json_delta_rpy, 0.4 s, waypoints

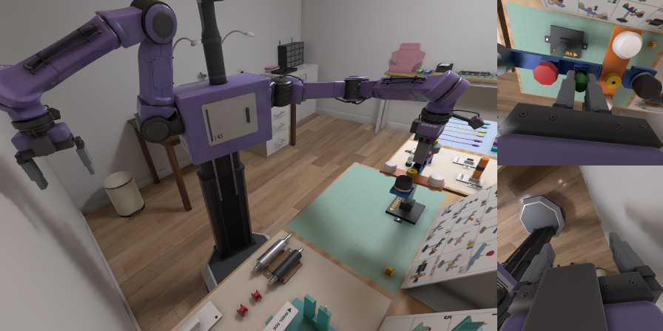R 204 -487 397, 0 0 -100, 0 -100 0, 94. L 537 440 268, -2 2 -100, 25 -97 -3, 20. Base. Camera 850 -295 682, -77 36 -53, 48 87 -10

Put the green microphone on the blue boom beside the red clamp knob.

{"right": {"position": {"x": -0.1, "y": 0.1, "z": 0.1}}, "left": {"position": {"x": 0.2, "y": 0.3, "z": -5.7}, "rotation": {"roll": -0.1, "pitch": 0.0, "yaw": 0.0}, "grip": 0.00}}
